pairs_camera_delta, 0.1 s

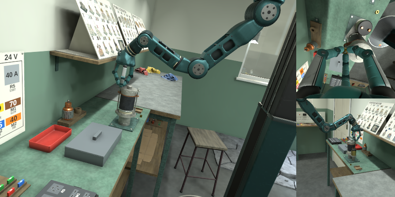R -131 -75 957, -25 92 31, 89 34 -30, 12, tips 0 -14 153, 11 6 152, -13 8 153. Base. Camera 462, 18 -94 -31

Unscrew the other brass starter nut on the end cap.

position x=+2 y=-2 z=-1 rotation rx=-3.6 ry=+12.9 rz=+4.3 grip=+7 thumb thumb_x=+0 thumb_y=-4 thumb_z=-1 index index_x=+5 index_y=+3 index_z=+0 middle middle_x=-4 middle_y=+2 middle_z=-1 | base forward=+0 left=+0 turn_left=+0.0
